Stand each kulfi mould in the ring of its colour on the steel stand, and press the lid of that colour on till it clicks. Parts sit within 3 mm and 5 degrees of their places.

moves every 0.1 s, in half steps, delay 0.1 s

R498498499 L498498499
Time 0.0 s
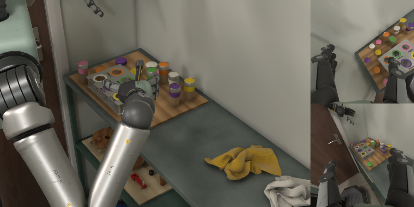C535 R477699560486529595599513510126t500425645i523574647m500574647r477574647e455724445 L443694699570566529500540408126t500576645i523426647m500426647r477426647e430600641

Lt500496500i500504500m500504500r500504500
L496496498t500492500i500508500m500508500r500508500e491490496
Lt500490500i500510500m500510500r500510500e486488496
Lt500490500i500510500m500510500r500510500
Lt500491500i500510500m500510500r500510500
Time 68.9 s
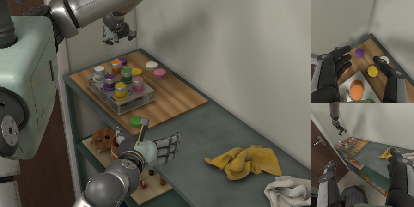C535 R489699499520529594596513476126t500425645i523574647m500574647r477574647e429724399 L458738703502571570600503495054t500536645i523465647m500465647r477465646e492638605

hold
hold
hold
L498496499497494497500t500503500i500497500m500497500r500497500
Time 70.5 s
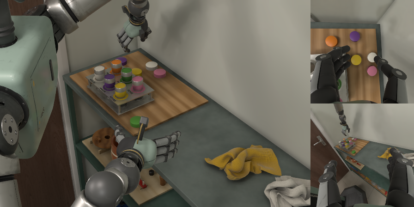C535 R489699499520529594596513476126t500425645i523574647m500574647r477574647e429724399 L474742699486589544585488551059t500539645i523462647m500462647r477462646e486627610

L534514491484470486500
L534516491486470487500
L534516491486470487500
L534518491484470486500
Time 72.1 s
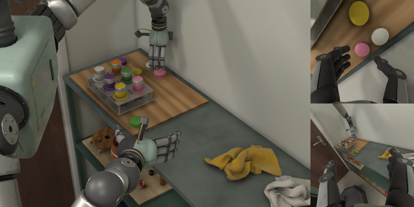C535 R489699500520529594596513476126t500425645i523574647m500574647r477574647e429724399 L497760693500600500522500598059t500539645i523462647m500462647r477462646e469637636

hold
L494512499e509518500
L491528500e513532499
L494540499e514544502
L498546499t500498500i500502500m500502500r500501500e512548503
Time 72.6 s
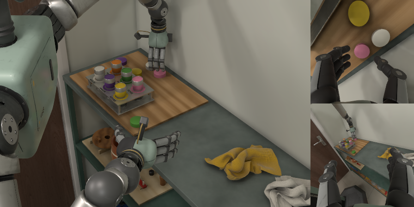C535 R489699500520529594596513476126t500425645i523574647m500574647r477574647e429724399 L496764693500600500522500598059t500539645i523462647m500462647r477462646e471643636

L498538499t500497500e511542500
L496524498t500493499i500504499m500504499r500504500e509532500
L497510497t500499500i500501500m500501500r500501500
Lr500501500
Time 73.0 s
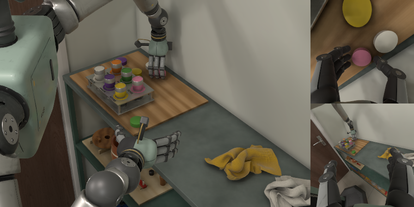C535 R489699500520530594596513476126t500425645i523574647m500574647r477574647e429724399 L496772694500600500522500598053t500535644i523465646m500465646r477464646e473649636

hold
Lt500499500i500502500m500502500r500501500
Lt500495500i500506500m500506500r500505500
Lt500491500i500509500m500509500r500508500
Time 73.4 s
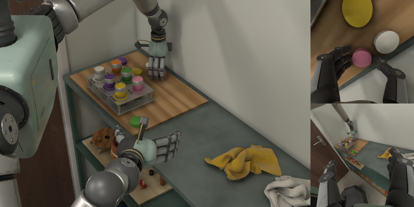C535 R489699500520529594596513476126t500425645i523574647m500574647r477574647e429724399 L496772693500600500522500598051t500535645i523466647m500466647r477466646e473649636

Lt500489500i500511500m500511500r500511500
Lt500496499i500502499m500502499r500501500
Lt500486496i500505498m500509498r500504499
Lt500475491i500509497m500516496r500508497
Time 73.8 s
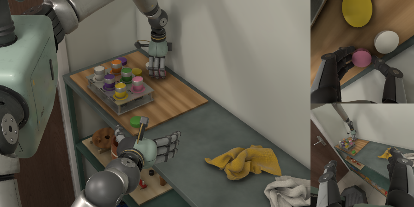C535 R489699500520529594596513476126t500425645i523574647m500574647r477574647e429724399 L496772693500600500522500598045t500530645i523474646m500467647r477472646e473649636

Lt500473490i500511497m500519495r500511497
Lt500472489i500512497m500526493r500515496
hold
Li500509498m500527493
hold
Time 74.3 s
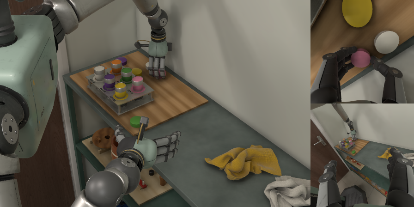C535 R489699500520529594596513476126t500425645i523574647m500574647r477574647e429724399 L496772693500600500522500598042t500527644i523479645m500467647r477474646e473649636

Lt500478492i500505498m500523494r500511497
L499494497t500481494i500504499m500521495r500509498
L497478497500498500500e505490493
L493460490500494500500t500480494i500505499m500522495r500510498e511476485
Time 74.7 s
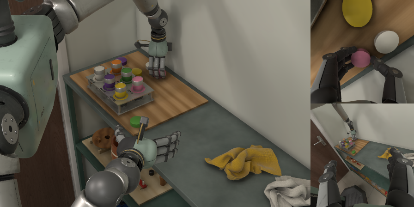C535 R489699500520530594596513476126t500425645i523574647m500574647r477574647e429724399 L496771693500600500521500598043t500527644i523479645m500467647r477474646e474648636

L485444469498488499500t500480494e515448472
L475436447498482499500t500481494i500504499m500521495r500509498e512424462
L467434431498478499500
L463438425497476501500t500477492i500505498m500522494r500510497
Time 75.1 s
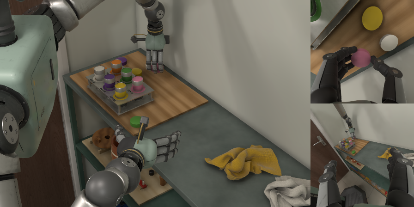C535 R489699500520529594596513476126t500425645i523574647m500574647r477574647e429724399 L492758683501600499509501600043t500528644i523479645m500467647r477475646e476633628

L462444422497476501500t500474491i500507498m500524494r500512497
L460448421497476501500t500472489i500508498m500525493r500514497
L459452419497476501500r500514496
L458454416497476501500m500526493
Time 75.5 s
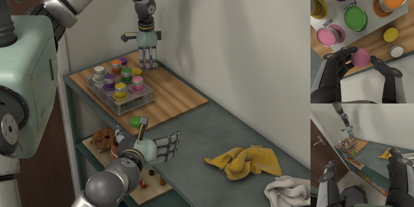C535 R489699500520529594596513476126t500425645i523574647m500574647r477574647e429724399 L484747666501600498491502600042t500527644i523480645m500467647r477475646e476617616

L459460419497476501500t500474490i500506498m500524493r500512496
L464468427497476501500t500477492i500505498m500523494r500510497
L474482449497480501500t500481494i500503499m500521495r500508498
L483494473497486501500
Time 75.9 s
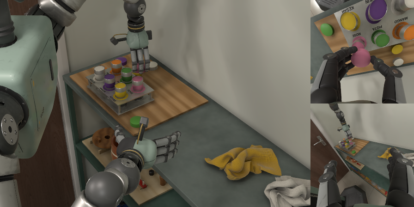C535 R489699499520529594596513476126t500425645i523574647m500574647r477574647e429724399 L477740651501600497474503596043t500528644i523479645m500467647r477475646e474607607

L493500490
hold
hold
hold
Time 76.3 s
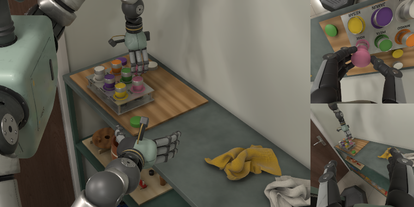C535 R489699500520529594596513476126t500425645i523574647m500574647r477574647e429724399 L476741650501600496471504596043t500528644i523479645m500467647r477475646e474607607

L495510498502500501500
L493520497504498502500
L495526498
L498528499502500501500
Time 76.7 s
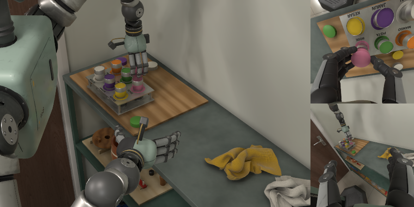C535 R489699499520529594596513476126t500425645i523574647m500574647r477574647e429724399 L475743650500600498470502595043t500528644i523479645m500467647r477475646e475608607

L497522501e505516513
L496516498
L496512498
L496510498
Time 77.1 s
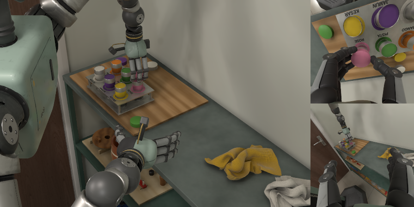C535 R489699499520529594596513476126t500425645i523574647m500574647r477574647e429724399 L475749650500600498470502595043t500528644i523479645m500467647r477475646e477612610

L498506499
hold
hold
hold
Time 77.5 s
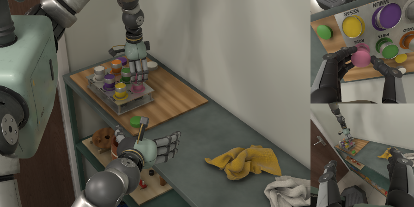C535 R489699499520529594596513476126t500425645i523574647m500574647r477574647e429724399 L475750650500600498470502595043t500528644i523479645m500467647r477475646e477613610

L498500499
L498504499
L498508499
L498510499
L498510499t500479493i500504499m500522494r500509497
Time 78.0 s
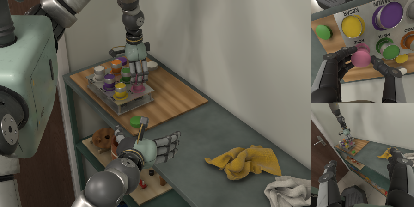C535 R489699499520529594596513476126t500425645i523574647m500574647r477574647e429724399 L475751650500600498470502595043t500528644i523479645m500467647r477475646e477614611

L498514499t500476492i500506499m500523494r500511497
L498516499t500473490i500507498m500525493r500512497
L498520499t500472489i500507498r500513497
L497522501500500500500t500471488i500508497m500521495
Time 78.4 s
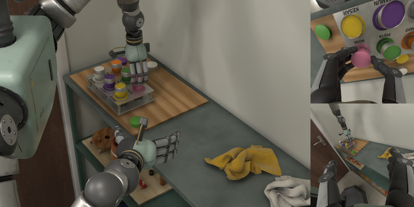C535 R489699499520529594596513476126t500425645i523574647m500574647r477574647e429724399 L475752650500600499470501596042t500528644i523480645m500468647r477475645e478615611

L499500502
L497498501
hold
hold
